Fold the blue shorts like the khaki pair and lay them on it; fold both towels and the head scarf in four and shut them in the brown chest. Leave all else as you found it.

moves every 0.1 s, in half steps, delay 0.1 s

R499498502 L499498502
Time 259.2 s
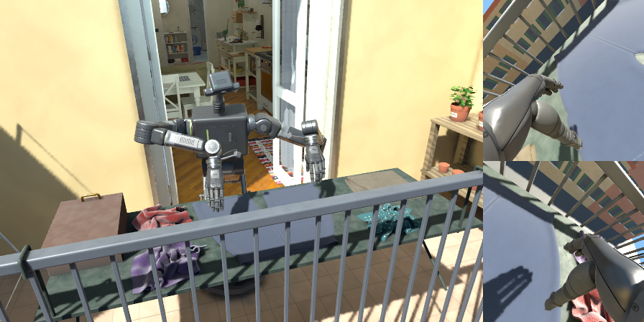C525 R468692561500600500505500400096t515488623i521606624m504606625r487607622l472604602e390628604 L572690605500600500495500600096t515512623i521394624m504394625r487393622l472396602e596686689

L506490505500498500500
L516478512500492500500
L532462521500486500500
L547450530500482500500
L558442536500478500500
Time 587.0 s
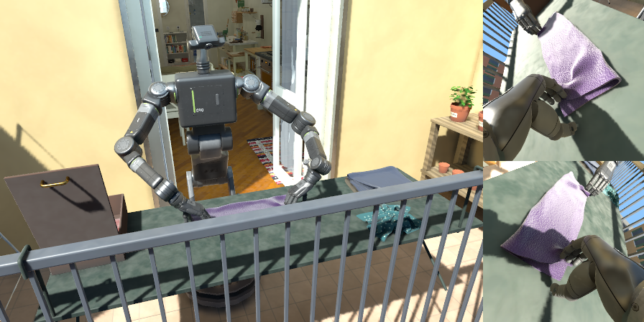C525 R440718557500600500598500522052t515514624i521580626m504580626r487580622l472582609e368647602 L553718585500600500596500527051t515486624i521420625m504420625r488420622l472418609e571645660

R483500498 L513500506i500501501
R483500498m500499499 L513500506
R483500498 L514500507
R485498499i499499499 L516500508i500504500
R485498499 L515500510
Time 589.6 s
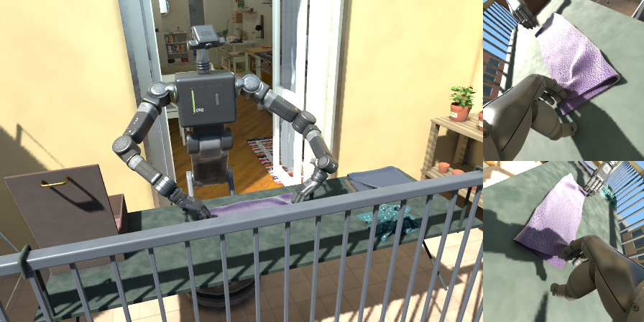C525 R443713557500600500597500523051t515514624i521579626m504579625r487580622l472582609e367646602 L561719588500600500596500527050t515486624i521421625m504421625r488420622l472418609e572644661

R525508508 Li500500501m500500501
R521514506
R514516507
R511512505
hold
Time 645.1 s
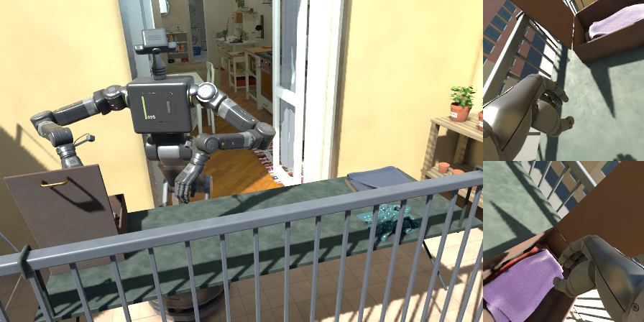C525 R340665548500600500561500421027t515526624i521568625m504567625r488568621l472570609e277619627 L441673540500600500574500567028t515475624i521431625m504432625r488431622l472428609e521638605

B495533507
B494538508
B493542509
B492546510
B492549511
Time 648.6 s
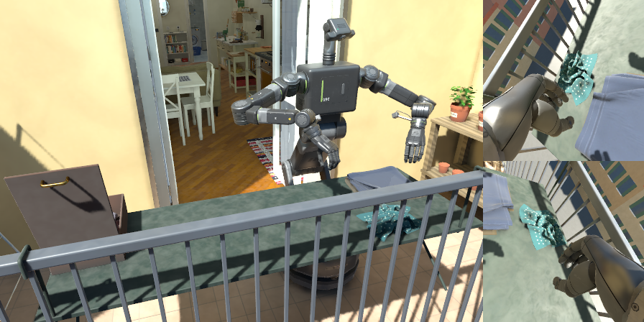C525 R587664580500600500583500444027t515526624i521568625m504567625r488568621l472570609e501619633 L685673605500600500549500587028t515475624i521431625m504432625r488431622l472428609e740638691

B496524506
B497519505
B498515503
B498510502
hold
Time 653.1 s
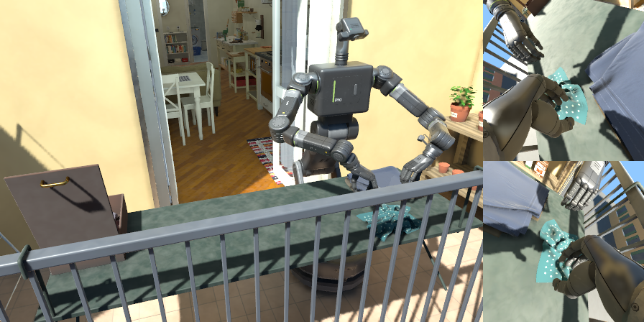C525 R620694567500600500600500501033t515523624i521571625m504571625r488571621l472573609e541637615 L676695582500600500599500513033t515477624i521429625m504429625r488429622l472427609e726647652

R521558502500480500500e548520493 L481552488498534499500
R517558502500482500500e546518494 L486554493498532499500
R511552501500488500500 L490548497498522499500
R505542503 L496538500
R501522503 L499520502
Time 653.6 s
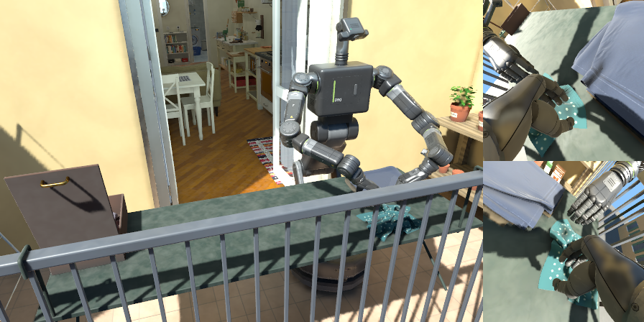C525 R625708567500600501599500515033t515523624i521571625m504571625r488571621l472573609e550642615 L672708579500600500599500489033t515477624i521429625m504429625r488429622l472427609e716648646

L499508502500500500500
hold
L499498502
R500498500
hold
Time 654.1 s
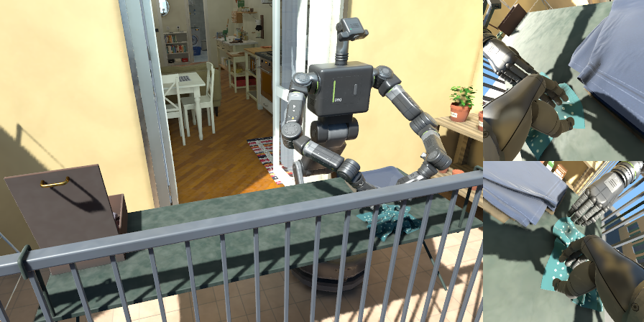C525 R625710567500600500599500515033t515523624i521571625m504571625r488571621l472573609e551643615 L672711579500600500599500489033t515477624i521429625m504429625r488429622l472427609e715649646

hold
R501502503 L499502502
R501506503 L499508502
R501514503 L499514502
R499518502 L501518503
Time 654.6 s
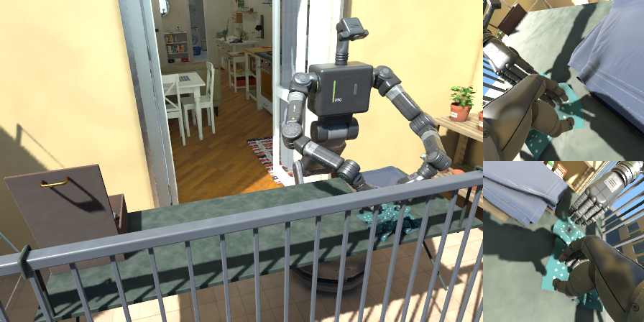C525 R625712567500600500599500515033t515523624i521571625m504571625r488571621l472573609e551644615 L672712579500600500599500489033t515477624i521429625m504429625r488429622l472427609e715649646

R499522502 L499520502
R499520502 L499522502
R502516501498500499500 L499518502
R499512502 L501512503
R501506503
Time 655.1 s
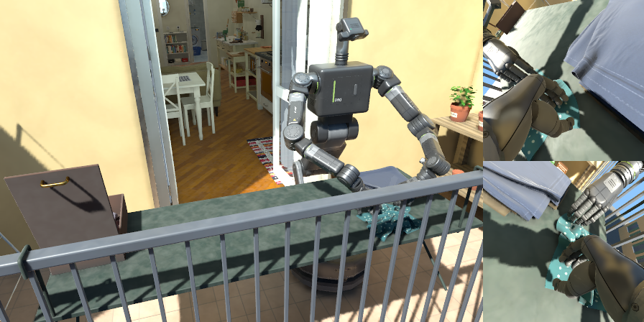C525 R625717567500600500599500515033t515523624i521571625m504571625r488571621l472573609e553646616 L672717580500600500599500489033t515477624i521429625m504429625r488429622l472427609e712650645

hold
L499498502
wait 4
R501496503
hold
hold
R499496502
hold
hold
R501500503 L502500501
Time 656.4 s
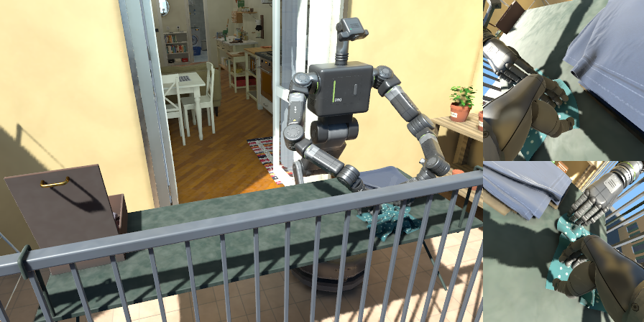C525 R625717567500600500599500515033t515523624i521571625m504571625r488571621l472573609e553646616 L672718580500600500599500489033t515477624i521429625m504429625r488429622l472427609e712650645

R501502503 L502502501
R501504503 L499504502
R499504502 L499504502
R499504502 L499506502
R499504502 L499506502
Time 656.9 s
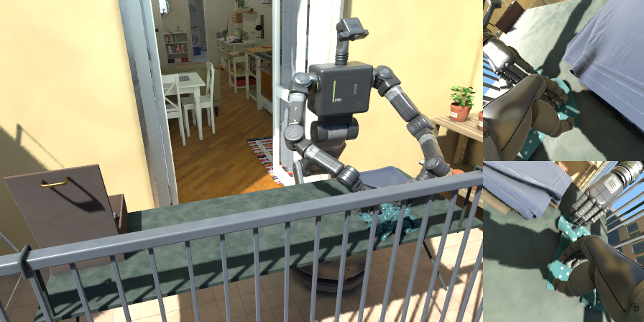C525 R625719567500600500599500515033t515523624i521571625m504571625r488571621l472573609e554647616 L672719579500600500599500489033t515477624i521429625m504429625r488429622l472427609e711651645

R499506502 L499506502
R499506502 L501506503
R499504502 L501506503
R499504502
R499506502
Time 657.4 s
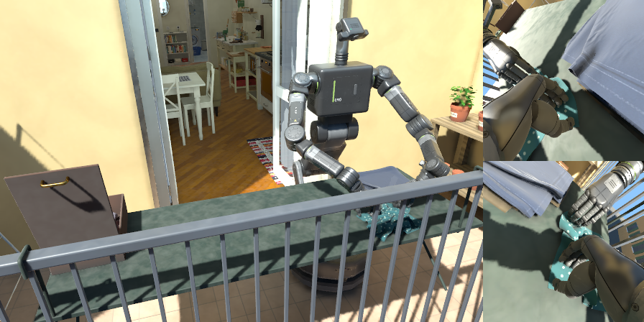C525 R625720567500600500599500515033t515523624i521571625m504571625r488571621l472573609e555647616 L672720579500600500599500489032t515477624i521430625m504429625r488429622l472427609e710651645

hold
hold
Lt500501501
Ri500500501 Li500499501
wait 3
Rt500503500i500497500m500498500r500498500l500497500 Lt500496500i500503500m500502500r500503500l500503500
Rt500505500i500494500m500496500r500495500l500495500 Lt500493500i500506500m500505500r500505500l500505500
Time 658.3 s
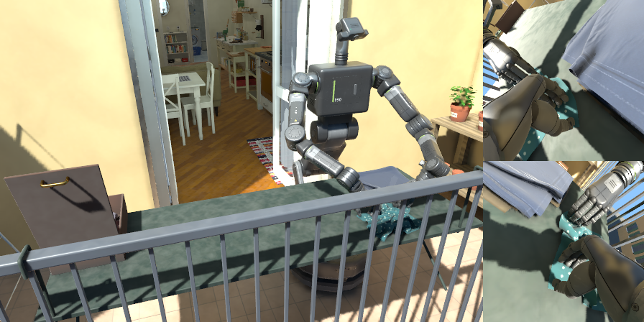C525 R625720567501600500599499515033t515522624i521570626m504571625r488571621l472572609e555647616 L672720579500600500599500489032t515477625i521430626m504429625r488429622l472427609e710651645

R499504502m500496500l500495500 Lr500505500l500505500
Rt500504500i500494500m500496500r500495500l500495500 L501504503t500493499i500506499m500505500r500505500l500505500
Rt500504500i500494500m500496500r500495500l500495500 Lt500494499i500506499m500505500r500505500l500505500
Rt500504500i500494500m500496500l501495500 Lt500494500i500505500m500505500r500505500l501505500
R496506503t500504500i500494500m500495500r500495500l501495500 L503504504m500504500r500506500l501505500
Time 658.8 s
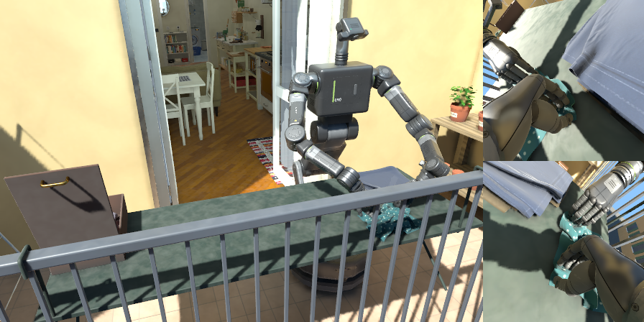C525 R625720567501600500599499515019t515529624i521560626m504565625r488563621l472564609e555647616 L672720579500600500599500489014t514468624i521439625m504437625r488437622l472435609e710651645

Rt500504500i500494500m500495500r500495500l500495500 L503506504t501496500i500504500m500504500r500506500l500505500
R496504503t500504500i500494500m500495500l500495500 Lt501494500i500505500m500505500r500506500l500505500
Rt500504500i500494500m500495500r500495500l500495500 L501506503m500505500r500506500l500505500
Rt500504500i500494499m500495500r500495500l500495500 Lt500494499i500504500m500505500r500506500l500505500
Rt500504500i500494499m500495500r500495500l500495500 L500504504t500493499i500505500m500505500r500506500l500505500
